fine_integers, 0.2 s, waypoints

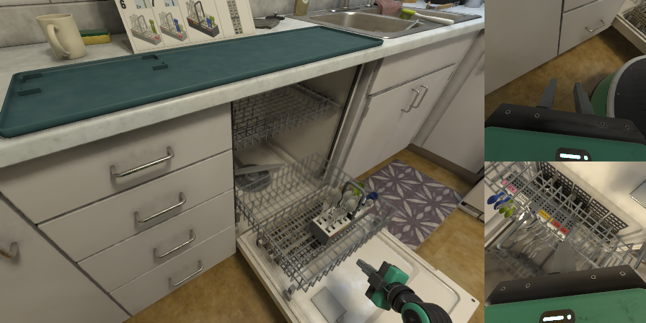R 432 -400 399, 85 13 -51, -51 48 -72, 0. L 129 432 410, 72 -20 -66, -26 -97 1, 31. Base. Head -3 41. Camera 135 -4 1108, 75 -4 -66, -6 -100 0
43182,-39952,39865,-11605,18069,-4927,0,12917,43205,40981,27412,-3612,12349,3113,0,0,0,-572,7189

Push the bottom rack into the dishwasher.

44715,-35842,37211,-11537,18133,-4967,0,12916,43160,41024,27410,-3610,12344,3113,1,1,2,-433,7145
